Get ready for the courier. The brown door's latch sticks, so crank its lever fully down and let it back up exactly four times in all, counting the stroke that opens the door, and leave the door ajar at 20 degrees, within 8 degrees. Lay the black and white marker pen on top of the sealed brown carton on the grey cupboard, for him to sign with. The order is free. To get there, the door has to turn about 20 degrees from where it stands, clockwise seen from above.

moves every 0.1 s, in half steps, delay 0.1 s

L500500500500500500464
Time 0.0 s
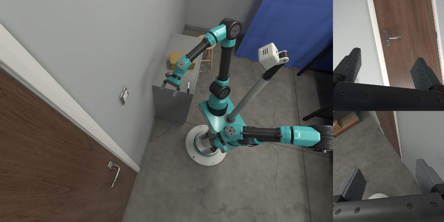C563 R504739408454553429419508558094 L556745318420555477505467406094

L487504495498502498500
L464508485493506497500
L439512474487512497500
L419516466483516495500
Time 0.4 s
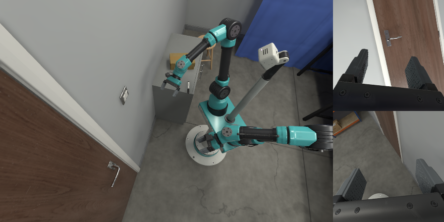C563 R504739408454553429419508558094 L551746316419555478501463407066

L408520462483518495500
L404520461481522498500
L406518460481522498500
L404518461481522498500
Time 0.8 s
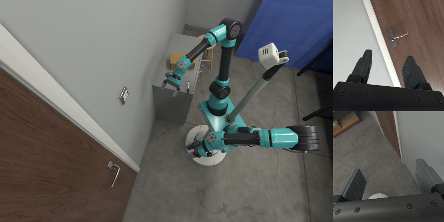C563 R504740408454553429419508558094 L531750308418555483486452414058

L404518461482522500500
L404518461480524500500
L406518460480524500500
L404518459480524500500
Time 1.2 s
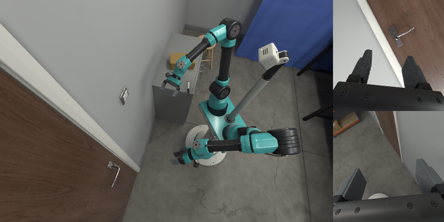C563 R504740408454553429419508558094 L513754301416554489473442423058

L404516461480524500500
L404516461478524503500
L404516461478524503500
L404516461478524503500
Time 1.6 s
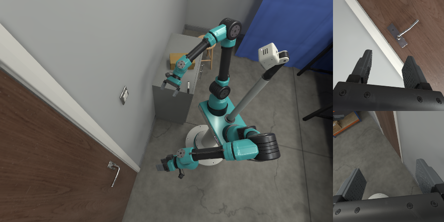C563 R504740408454553429419508558094 L489759291415552497459430442058

L404514461476524503500
L402514461474524501500
L406516462474522501500
L406516460474520503500
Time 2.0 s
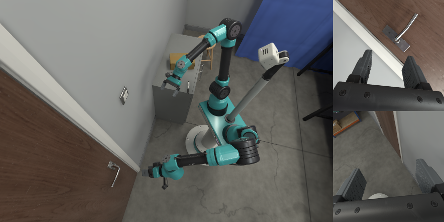C563 R504740408454553429419508558094 L468763283415552504450421464058

L404518459472520504500
L404516461470520504500
L408516462470518504500
L417516464472516504500
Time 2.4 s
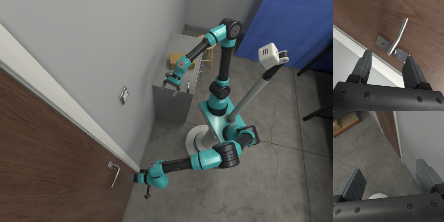C563 R504740408454553429419508558094 L447767274414551507448415489058

L433512471478512504500
L453508479484506503500
L473502489490504502500
L489500498
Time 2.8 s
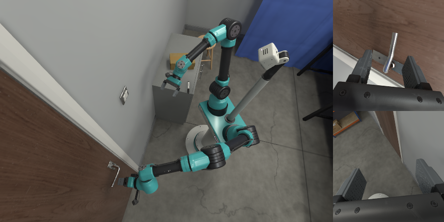C563 R504740408454553429419508558094 L435770268414551506450414506058

hold
hold
L498500500
L484504501
L468510505
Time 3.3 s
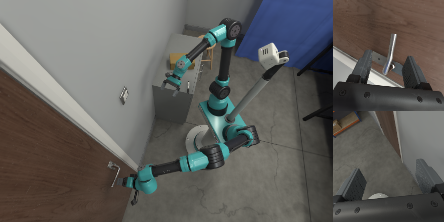C563 R504739408454553429419508558094 L434770268414550506450414507058

L453518508
L440524508
L440528506
L452524504
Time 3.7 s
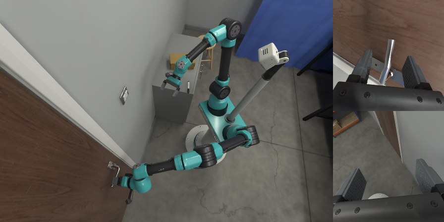C563 R504740408454553429419508558094 L424774269414551507450414507058

L468516503
L478512504
L490504502
hold
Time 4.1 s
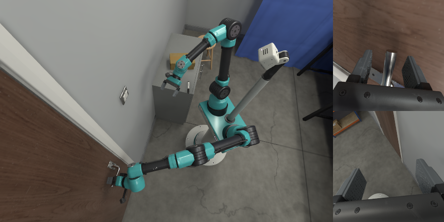C563 R504740408454553429419508558094 L416777270414551507450414507058

hold
hold
L500500500500500500460
L500500500500500500460
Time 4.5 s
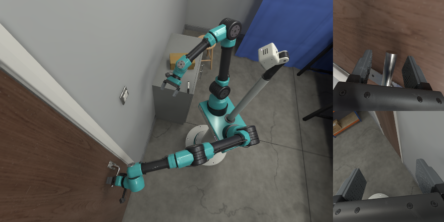C563 R504740408454553429419508558094 L416778270414550506450414507058

L500500500500500500460
L500500500500500500460
L500500500500500500463
hold
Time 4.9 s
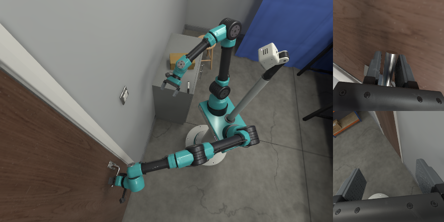C563 R504740408454553429419508558094 L416778270414551506450414507028

hold
hold
hold
hold
L500512502514500497500
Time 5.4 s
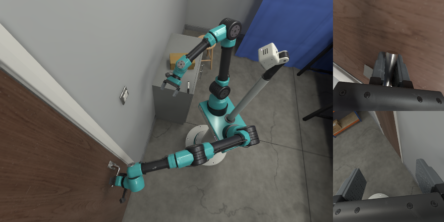C563 R504740408454553429419508558094 L416778270414551506449414505016

L501524506531500493500
L502532510545500489500
L503536514549500488500
L501532516547498488500
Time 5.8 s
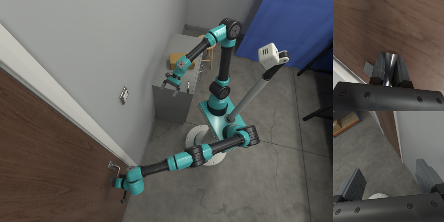C563 R504740408454553428419508558094 L416782271417553517445417489016

L501528516541498489500
L502526518537498490500
L506522517535498491500
L505514513521500494500
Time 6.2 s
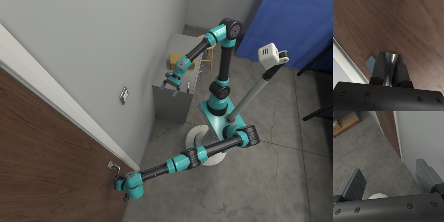C563 R504740408454553429419508558094 L417788274421551533439429464016

hold
hold
L498502502
hold
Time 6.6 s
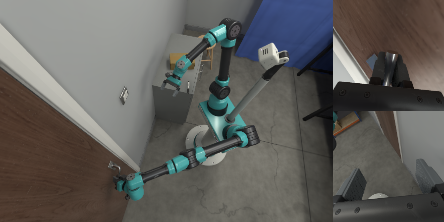C563 R504739408454553428419508558094 L418790275422550538438434458016

hold
L499504506506500499500
L502508508510498498500
hold
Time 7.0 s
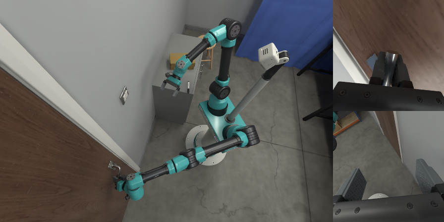C563 R504740408454553429419508558094 L418790276422550538437435457016

hold
L499502504500500498500
hold
hold
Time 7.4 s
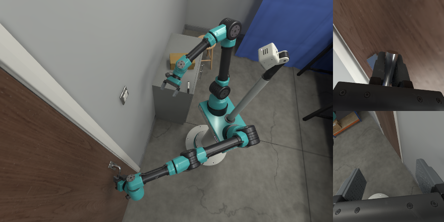C563 R504739408454553429419508558094 L418791276422549539437436455016

L499504506504500497500
L500506508507500496500
hold
L499502506502500500500
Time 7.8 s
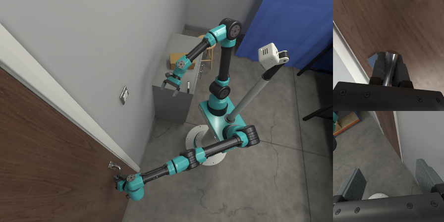C563 R504740408454553429419508558094 L418791277423548541437439453016

hold
L499502504
hold
hold
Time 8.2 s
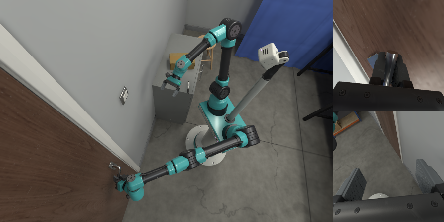C563 R504740408454553429419508558094 L418791277423548541436439452016

L500504508506500499500
L500506510510500498500
hold
hold
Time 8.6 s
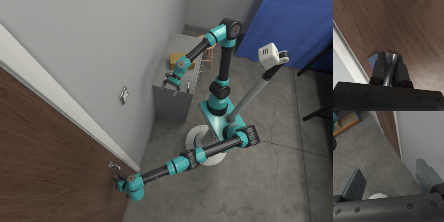C563 R504739408454553429419508558094 L418791277422547542437439452016

L498498500489500498500
L494488491474500503500
L492476483457500509500
L494466479445500511500
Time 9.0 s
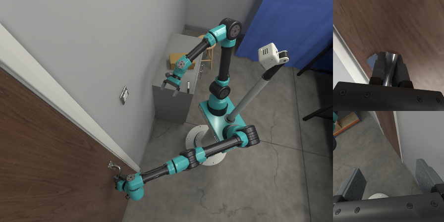C563 R504739408454553429419508558094 L418790276422549537438434457016

L497458478435500513500
L499454484433498514500
L501452487436500515500
L503462495451500512500
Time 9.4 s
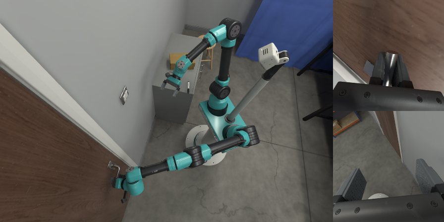C563 R504739408454553429419508558094 L416781271416552513446416493016

L504472501467500507500
L500476502479500506500
L500482502495500503500
L502496502518500498500
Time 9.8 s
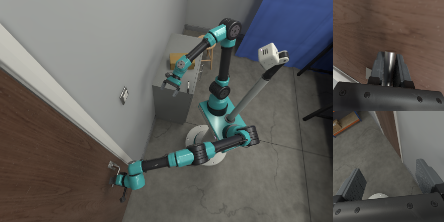C563 R504740408454553428419508558094 L416778270414550501450414513019

L503514505538502494500
L504538511555504489500
L504548520564502485500
L505544523562502485500
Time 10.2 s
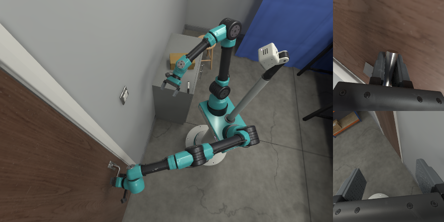C563 R504740408454553429419508558094 L416782271416553515446417490016

L505538523555502489500
L505532523549500490500
L507528523541500489500
L506520519529500492500
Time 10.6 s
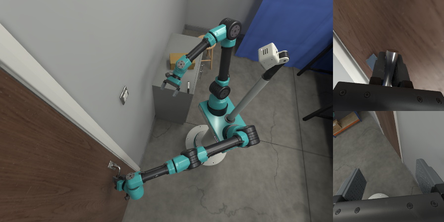C563 R504739408454553428419508558094 L418789276422550537438434458016

hold
L498504500496500499500
L496492489476500503500
L492478479455500509500
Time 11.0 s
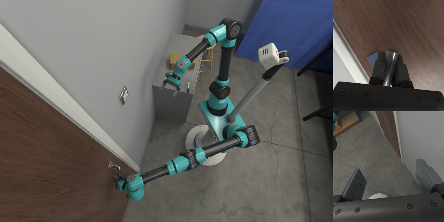C563 R504739408454553429419508558094 L418791277422548541437439453016

L493468475441500512500
L496460478438498515500
L498454482435496520500
L499450486437494523500
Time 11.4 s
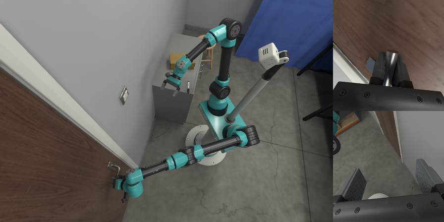C563 R504739408454553429419508558094 L416784272420555523441421483016

L504452491446492526500
L510460498460490525500
L513466501475490526500
L515470503485492526500
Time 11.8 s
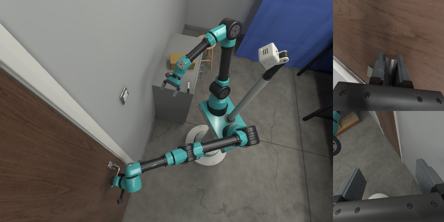C563 R504739408454553429419508558094 L414779270419558508442419509016

L517484505508490521500
L518500508536488515500
R500500498 L520524516554492505500
L521544524564494495500
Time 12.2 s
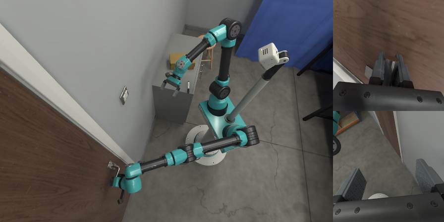C563 R504740408454553429419508558094 L414780270418556511444417501018

R500500500 L521540530563494491500
L516528527557496488500
L513524524549498490500
L510520520539498492500
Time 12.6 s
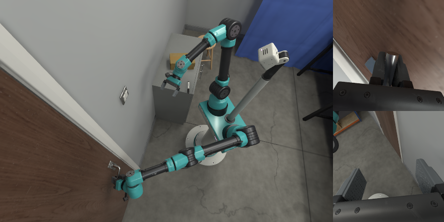C563 R504740408454553428419508558094 L417789275421552533439430464015

L506514517527498492500
L504508511515500495500
R500500500 L498500502500500498500
L496490491480500502500
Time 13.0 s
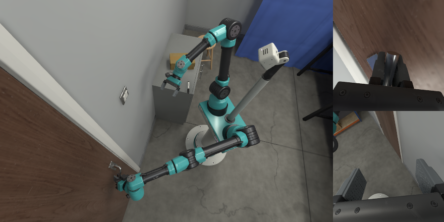C563 R504740408454553428419508558094 L418791277423547542437440451016

L492476481459500509500
L493464477446500513500
L496458478440498515500
R500500500 L498448480434496518500
